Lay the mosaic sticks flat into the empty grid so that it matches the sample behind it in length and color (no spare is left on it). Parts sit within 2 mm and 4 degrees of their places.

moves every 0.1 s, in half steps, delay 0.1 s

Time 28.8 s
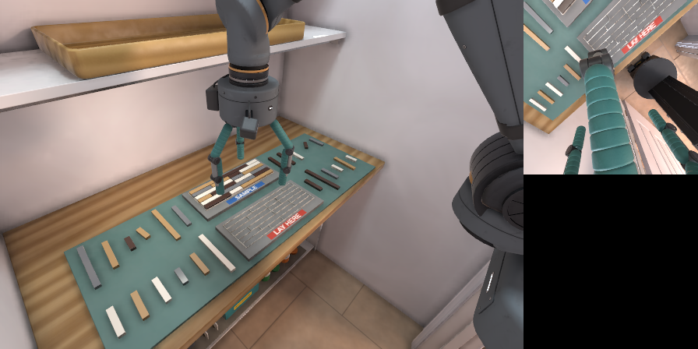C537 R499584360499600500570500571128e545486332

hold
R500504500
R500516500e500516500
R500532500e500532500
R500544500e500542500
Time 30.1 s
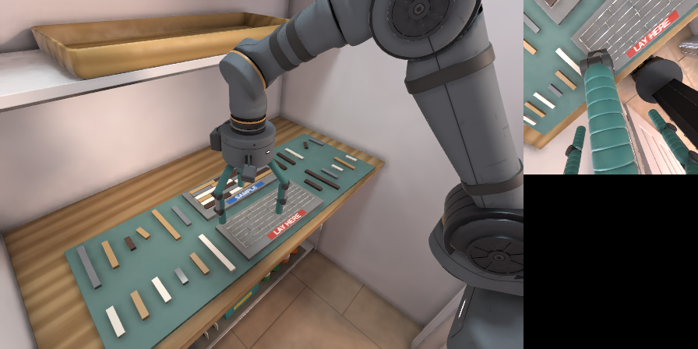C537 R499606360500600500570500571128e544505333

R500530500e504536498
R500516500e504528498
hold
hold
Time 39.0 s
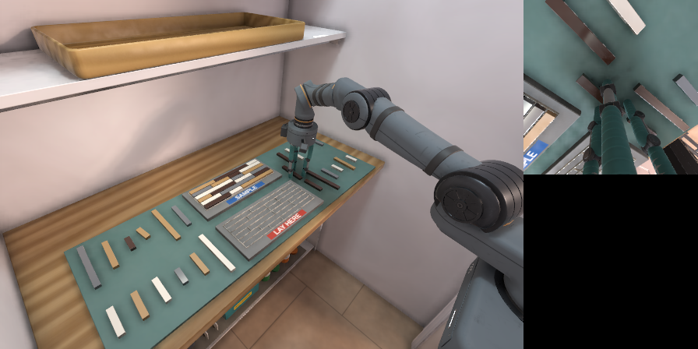C537 R542647452500600501577500564043e567562400

R500490500
R500490500
hold
hold
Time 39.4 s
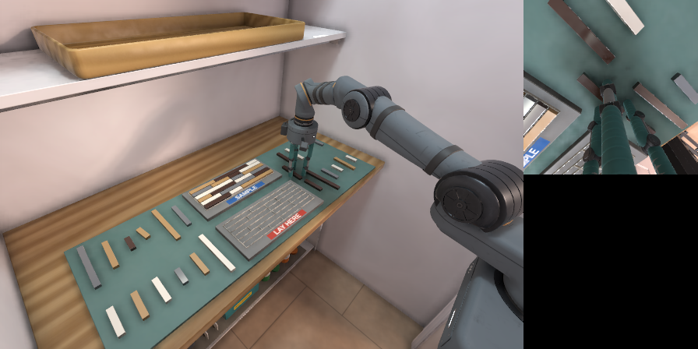C537 R542646452500600500577500564043e567561400

hold
R499500499500500500476
hold
hold
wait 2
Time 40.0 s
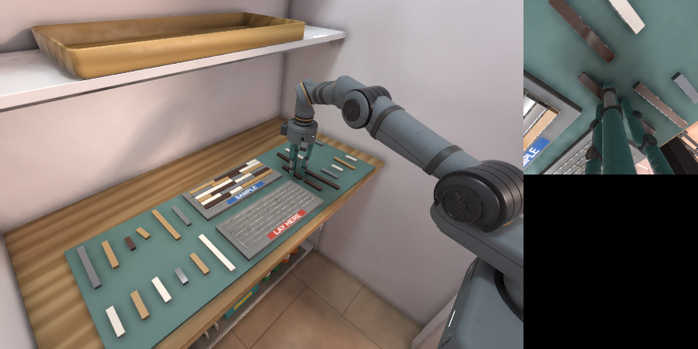C537 R542646452500600500577500564031e567561399

hold
hold
hold
R499490499
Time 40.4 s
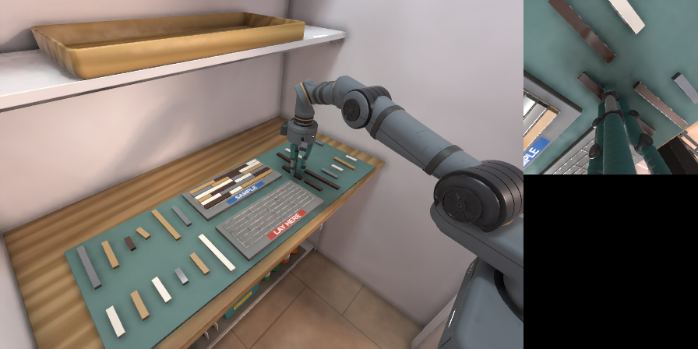C537 R542646452500600500577500564024e567561399

R497478497
R493462487500492500500
R489454476499484501500
R482460461497476500500
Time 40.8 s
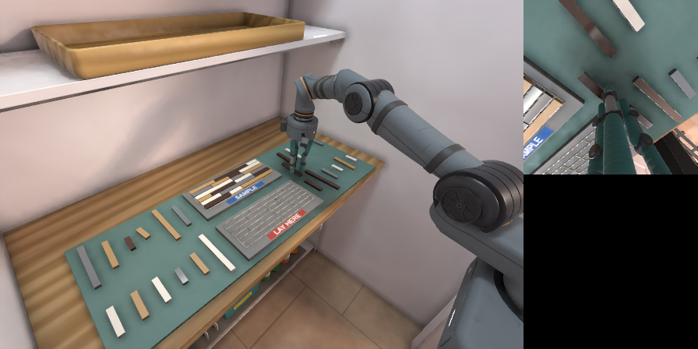C537 R540640450499600500574500568024e566556398

R476476447496468502500
R474488443496464502500
R476492444496464502500
R473496444497464500500
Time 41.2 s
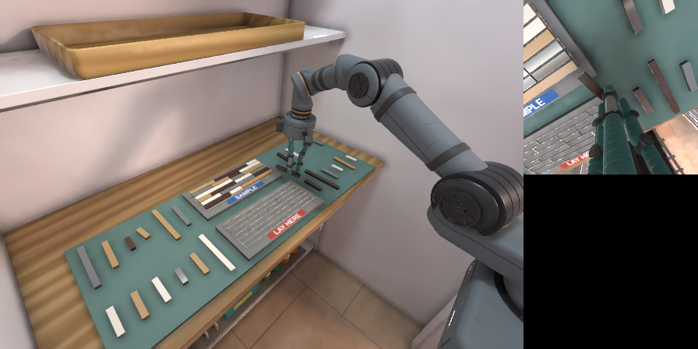C537 R535635439498600498555503583024e564544392

R473498444496464499500
R473498444494466500500
R476498444496466502500
R476498444497464500500
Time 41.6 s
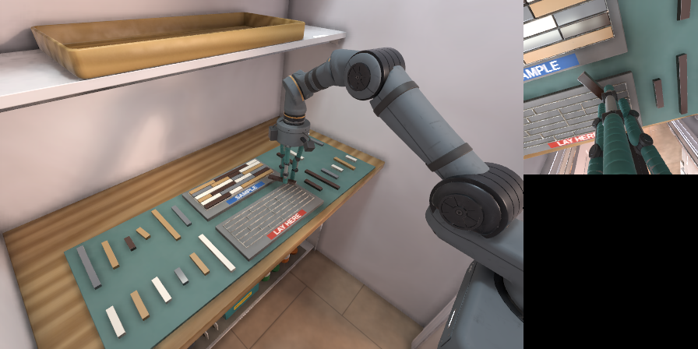C537 R529635427499600495531505595024e560538386

R473500444496464499500
R473500444496464499500e474490470
R474500446494466500500e475488468
R476500444496466499500e478488471
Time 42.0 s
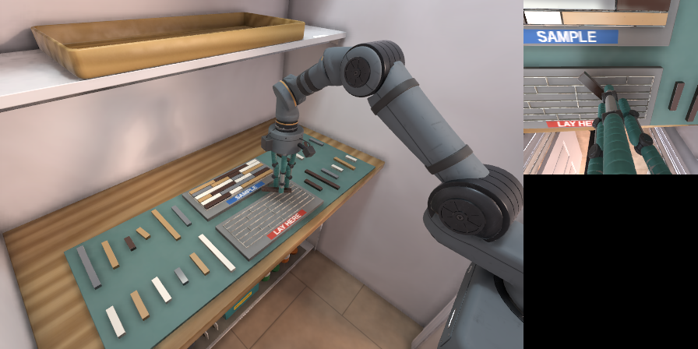C537 R524634414501600493503507600024e555534379

R476500444496464499500
R474500446496464499500
R474500446496466499500
R476502444496466499500
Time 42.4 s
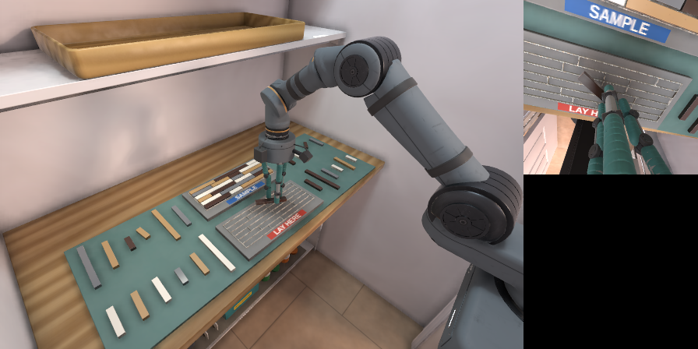C537 R518635402504599491476510597024e550531373

R476500444496464499500
R474500446497464497500
R473504444497466497500
R473506444497466497500
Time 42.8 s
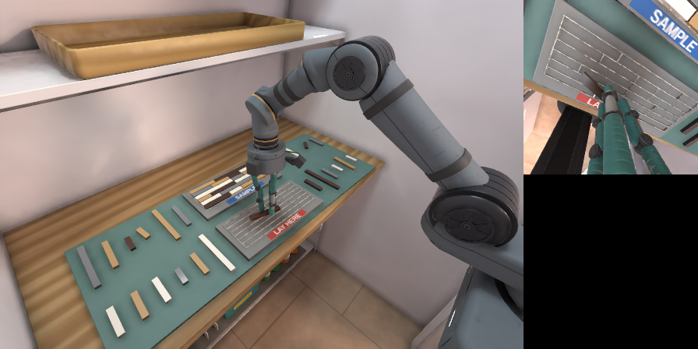C537 R512635390508599490451513586024e545530366

R476508447499466499500
R483512459499474499500
R487514474497482500500
R493510487
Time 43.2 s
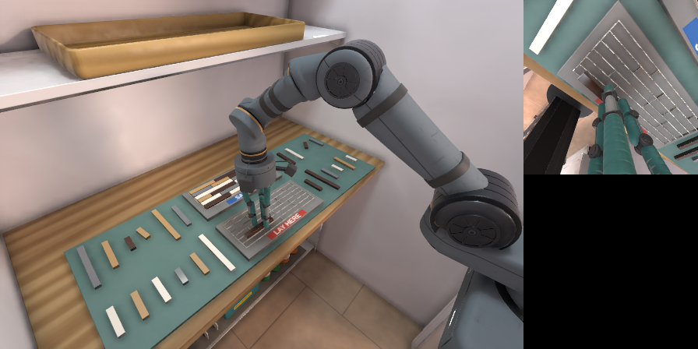C537 R508637379512599491433515573024e539531359

R497504497500498500500
hold
hold
R504506498
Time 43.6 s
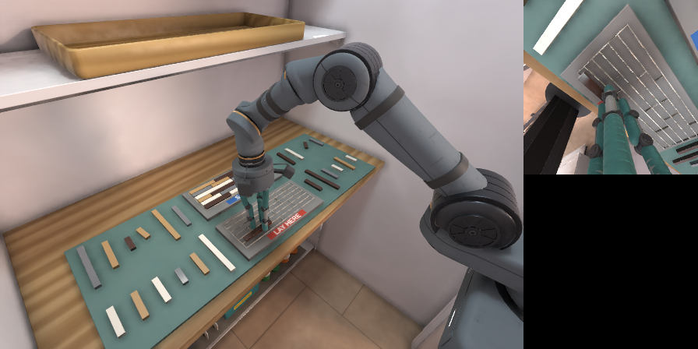C537 R507638378512599491432515571024e538532359

R506512497500498500500
R506514497
R504512496
R497508494
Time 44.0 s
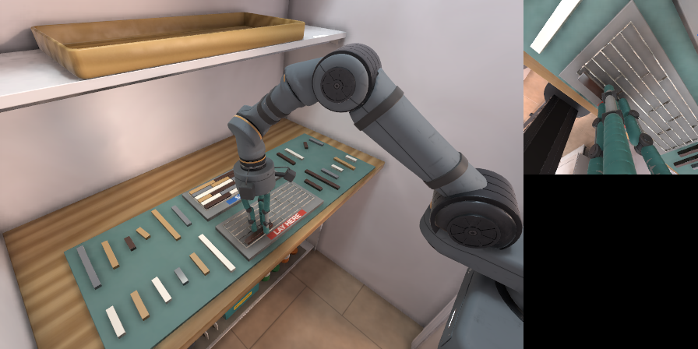C537 R508641378512599491431515571024e538532359

R491502495499500501500
R494500497497500503500
R499502501497500506500
R496502504
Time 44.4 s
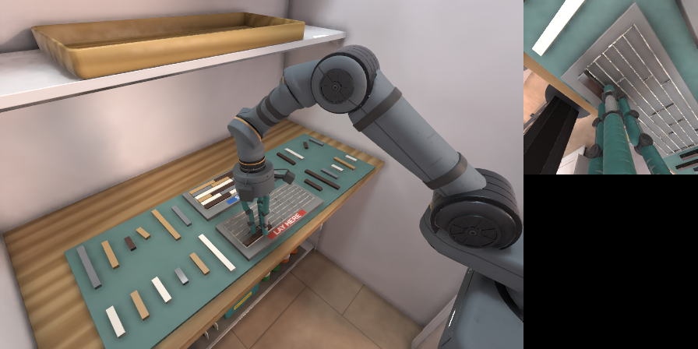C537 R507641377511599490431515570024e537533359

R496500504
R500500503506500505500
R503502500512500511500
R503500500509500508500
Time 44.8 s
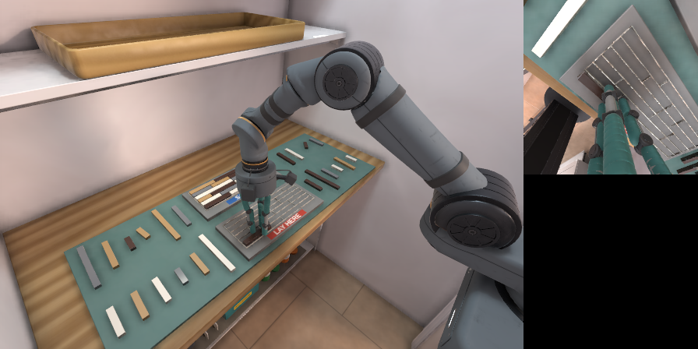C537 R507642377507599492431510571024e539531359

hold
R499500501500500500500
R500500500
R500500500
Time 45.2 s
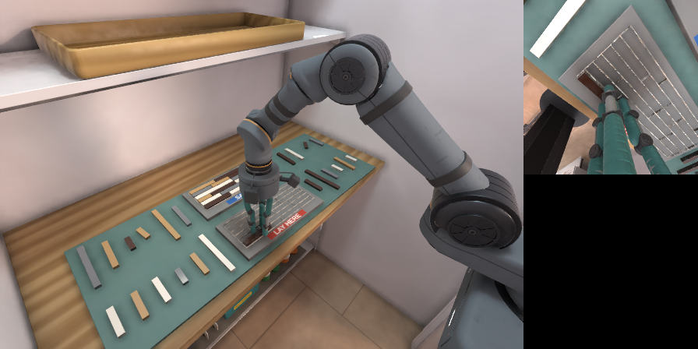C537 R507642377504600495430507571024e540528358

R500500500500500500511
hold
hold
hold
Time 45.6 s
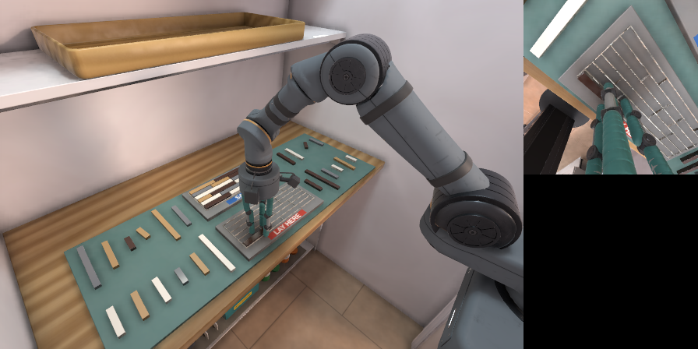C537 R507642377504600495430507571035e540528358

R500498500
R500490500
R500484500
R501488501
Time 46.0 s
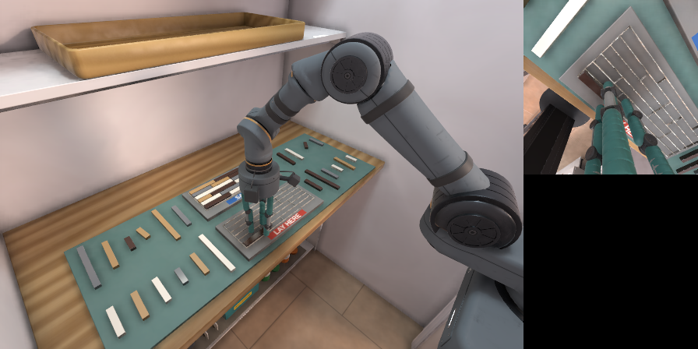C537 R507640377504600495430507571035e540528357

hold
hold
hold
R513492515500508500503
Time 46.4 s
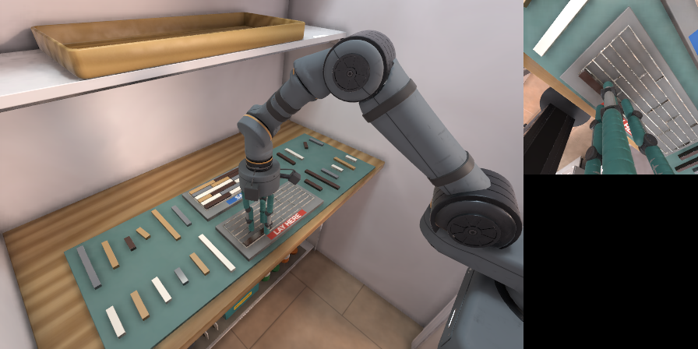C537 R507639378504600495430507571035e541527357

R529484533501516501500
R547486552501526501500
R558492563500534500500
R563496570500536500500
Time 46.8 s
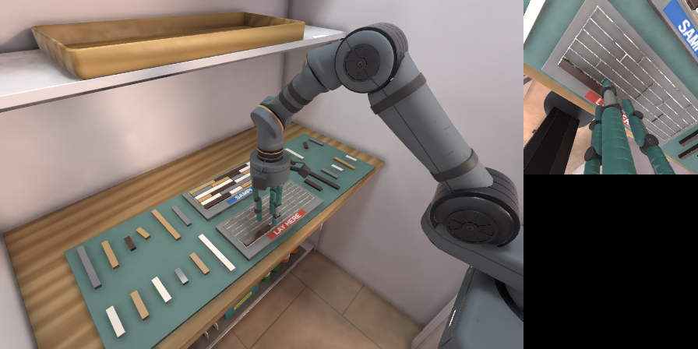C537 R515637386503600495442506581038e546525361

R564498572500536500500
R564498572503538500500
R563500570503538500500
R563500570503536500500
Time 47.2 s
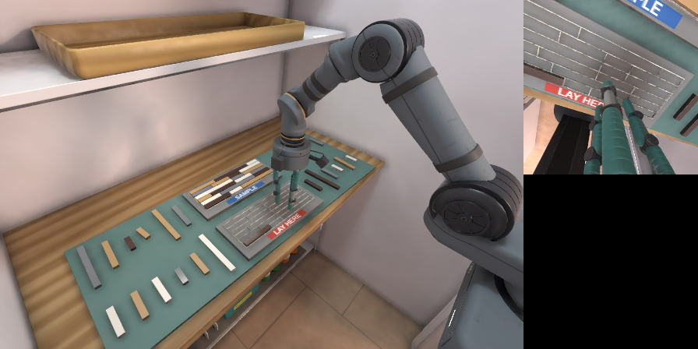C537 R529636402501600495467505594038e556524371

R563500573501536499500
R564500572501536499500
R563500570503536500500
R563500570503536500500
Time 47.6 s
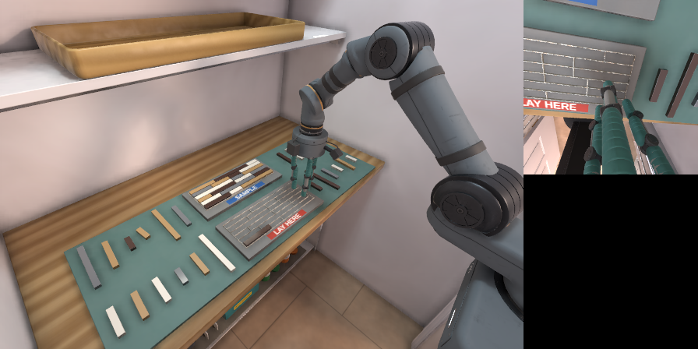C537 R543636418500600496495504600038e565526380

R563502573503536500500
R563502573503536500500
R564502572503536500500
R563500570503536500500
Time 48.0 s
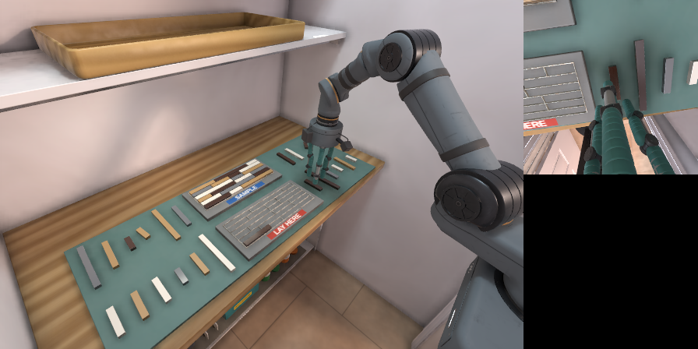C537 R557636434499600498523503597038e575530389

R563500573501538499500
R563502573501538499500
R564504572503536500500
R564506572504536498500
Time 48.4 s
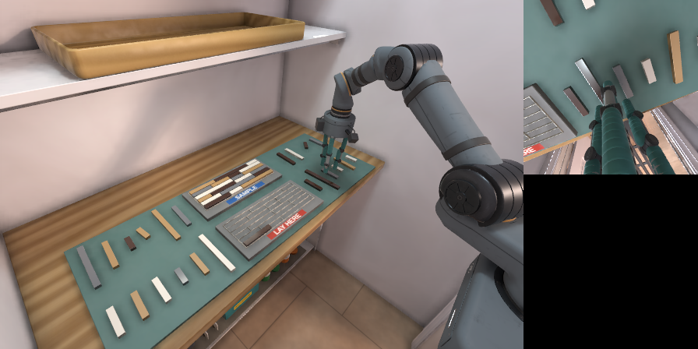C537 R571637450499600498550502587038e584537399

R561506569504536498500
R545510554501526499500
R531512537501516499500
R515508519503508500500
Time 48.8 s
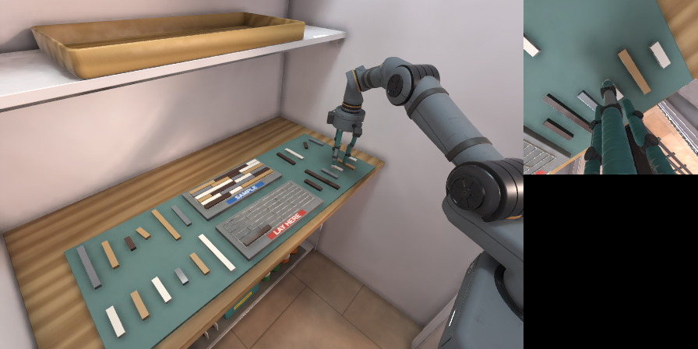C537 R584638463500600499568501573038e593549407

hold
hold
hold
R503522497
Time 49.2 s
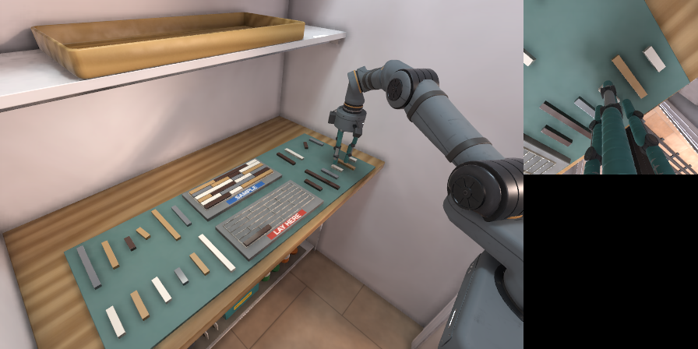C537 R585639464500600500570500571038e594552408

R505540494
R504534496
R500518500500502500481
R499506499
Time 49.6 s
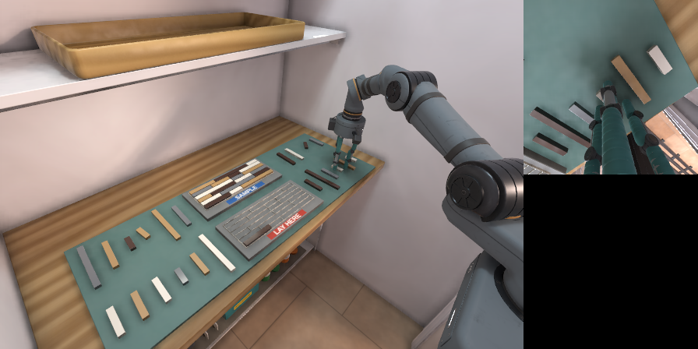C537 R585645464500600500570500571038e594553408

R499502499
hold
hold
R499490499
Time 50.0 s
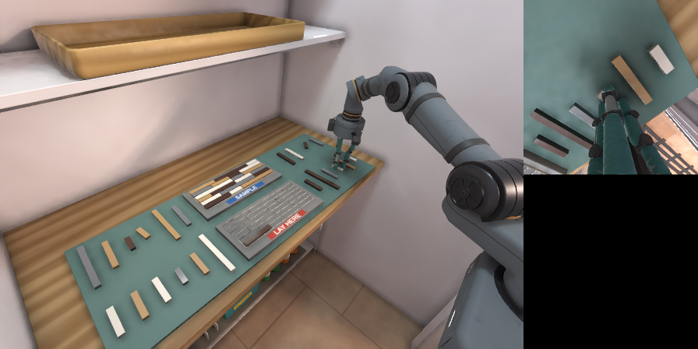C537 R585646464500600500571500571024e594554409

R496478496500498500500
R487462485500492500500
R477454472497484500500
R461460457497474500500
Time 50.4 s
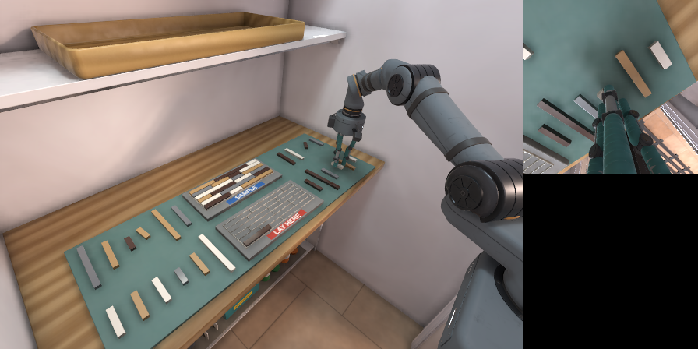C537 R583640461500600500568500574024e593549407

R449476443494466500500
R444488436494464500500
R444494436494464500500
R446496438494464500500
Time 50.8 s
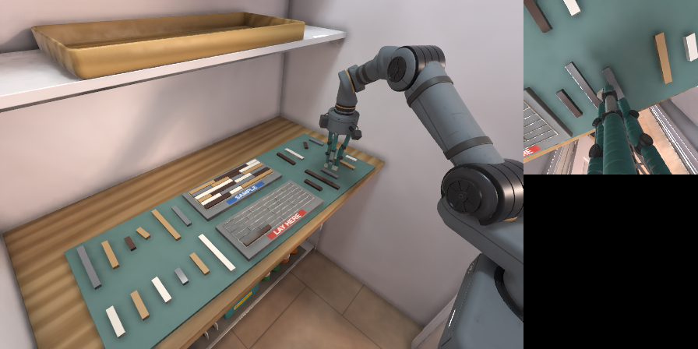C537 R572635449500600498547502588024e587538400

R444498436494464500500
R444500436494464500500
R443498438496464499500
R443498438496464499500
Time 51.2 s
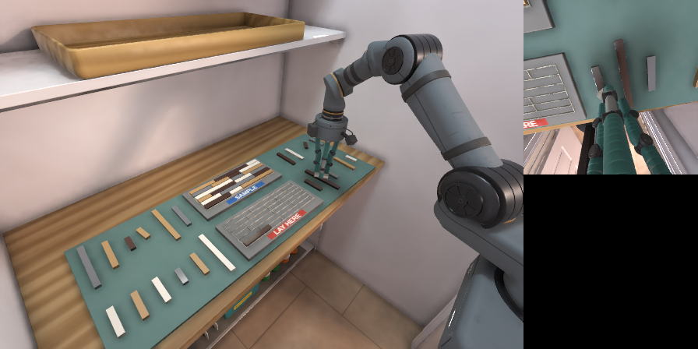C537 R560635435501600494521505598024e579532393

R444500436496462499500
R446500438496462499500
R447500439496464499500
R446500438494464497500
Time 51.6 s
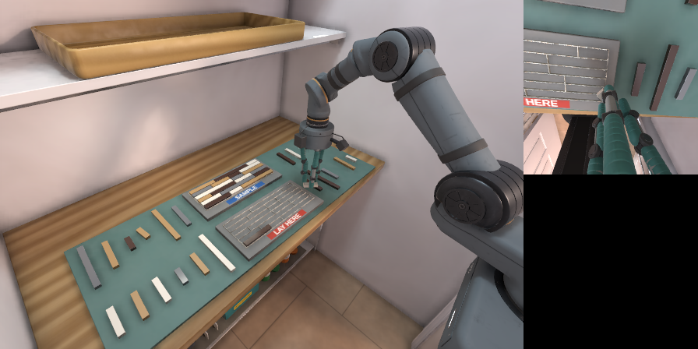C537 R548635422504600493492507599024e570528386

R446500438494464497500
R445502439496464499500e451498459
R445502439497464497500e451498459
R444502436498466496500e454500462
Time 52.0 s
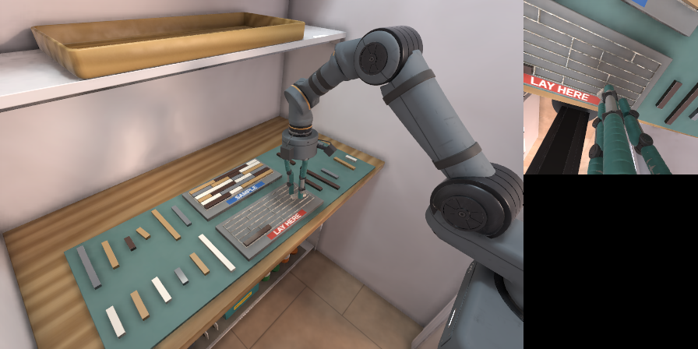C537 R535635408508599491465511593024e560527378

R446504438497464497500e455502460
R447506439496464499500
R447508442497466497500
R458514455499472499500
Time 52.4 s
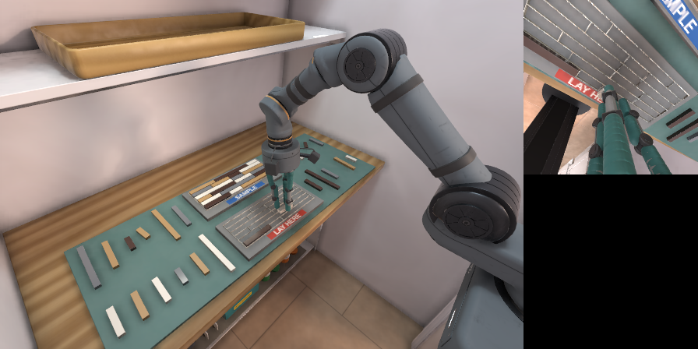C537 R523636394513599492441514580024e550528369

R474516470499482499500
R487510485500492500500
R497504497500498500500
R500500500
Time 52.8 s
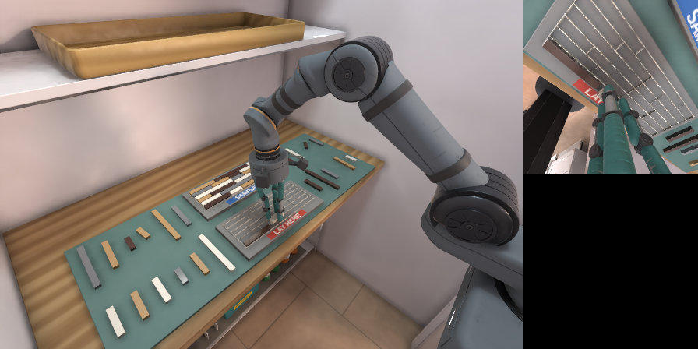C537 R518638388515599494432515572024e544530364

hold
R500500500
R501506499
R503512500
R503514497
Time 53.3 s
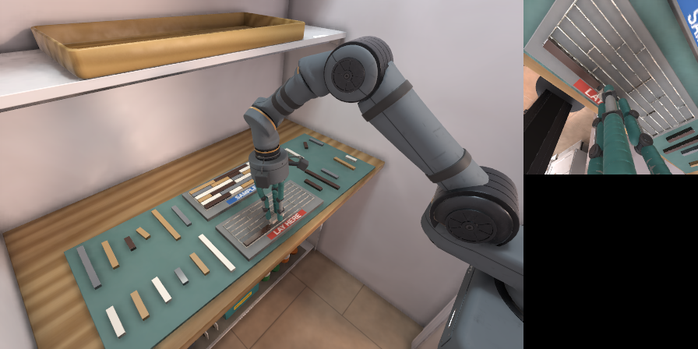C537 R518639388515599493432515572024e543530364

R503512497
R497508494500500503500
R493502493
R496502496495500506500
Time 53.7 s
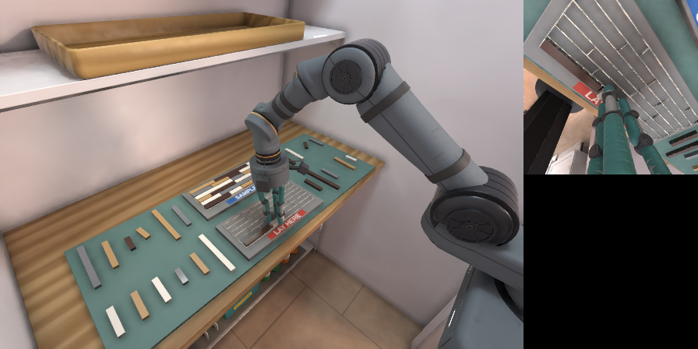C537 R518642387514599493432514572024e543531365

R499502501490500507500
R496502504493500507500
R495500506
R499500501507500507500
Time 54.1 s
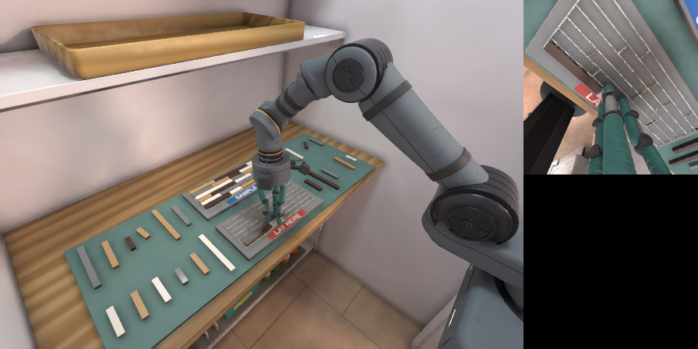C537 R518642388510599489431515571024e545531367

R501500499512500511500
R501500499509500508500
R500500500
hold
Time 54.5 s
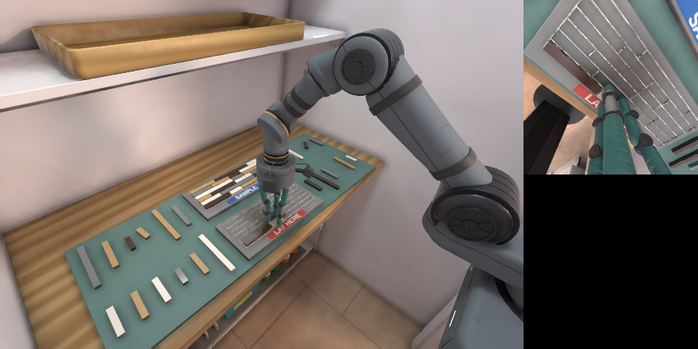C537 R518642387504600495431507572024e547527365

hold
R500500500501500501511
hold
hold
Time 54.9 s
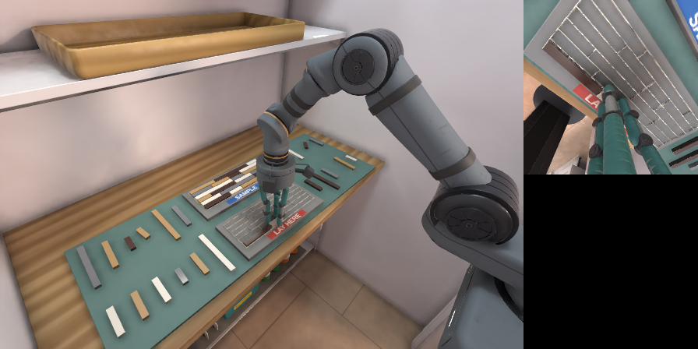C537 R518642388504600495431506572025e547527365

hold
R500498500
R500490500
R501482501
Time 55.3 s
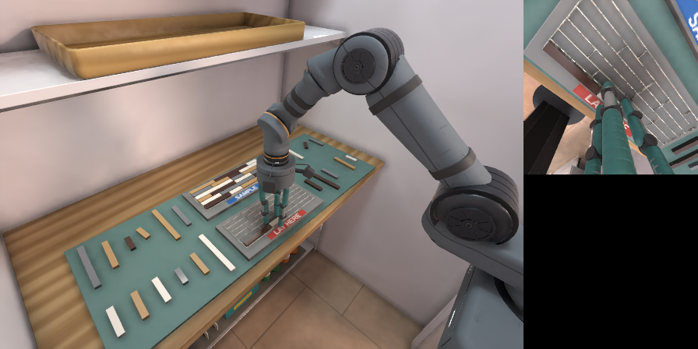C537 R518642388504600495431506572035e547527365

R501488501
hold
hold
hold
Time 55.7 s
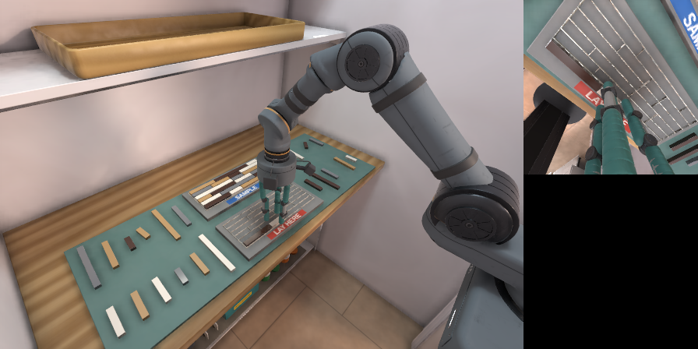C537 R518640388504600495431506572035e548526364

R487490490500508500503
R474482478500516500500
R459484467501526499500
R451490459501534499500
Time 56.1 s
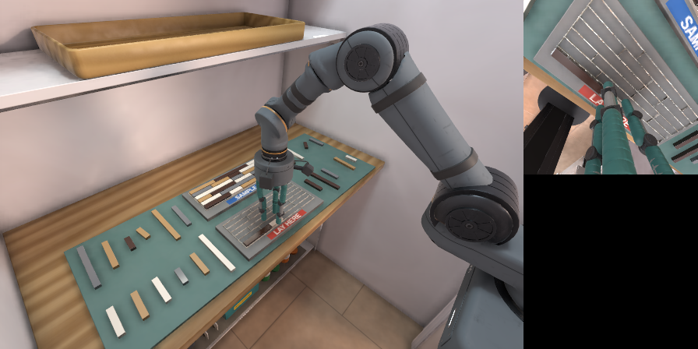C537 R515638386504600495435506576035e547525362

R446496455500536500500
R446498455500538500500
R448500456501538501500
R446500455501536501500
